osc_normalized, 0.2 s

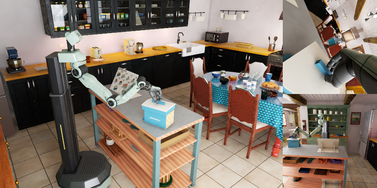R 777 -143 215, 39 -18 -91, 58 81 9, 12, tips 20 39 148, 30 71 150, 8 71 149, -14 52 67. Base. Camera 618 -1878 1007, 1 92 -39, 100 -1 -1

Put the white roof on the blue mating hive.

[0.030, 0.002, -0.015, 0.000, 0.000, 0.000, 1.00, 0.000, 0.000, 0.000, 0.000, 0.000, 0.000, 0.000, 0.000, 0.000, 0.000, 0.000, 0.000, 0.000, 0.000, 0.000]
